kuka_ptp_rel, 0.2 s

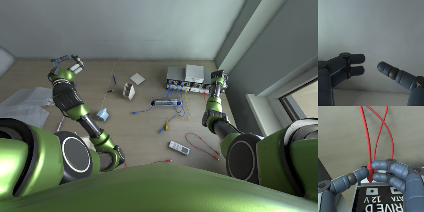R joints 19 32 63 -39 -84 -100, 629 -483 851, 5 -1 -100, 13 99 -1, 4, tips 0 -12 129, 12 9 130, -12 9 130. L joints 32 1 140 -4 -41 -87, 552 422 1284, 99 -9 13, 8 99 11, 20, tips 0 19 129, 12 -18 130, -12 -18 130. Torso joints 638. Base. Head 0 62. Camera 98 0 1625, 47 0 -88, 0 -100 0

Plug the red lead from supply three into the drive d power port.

R: PTP_REL {A1 0.07, A2 0.44, A3 -1.17, A4 0.53, A5 2.51, A6 -0.94}
R: GRIP(0.0)
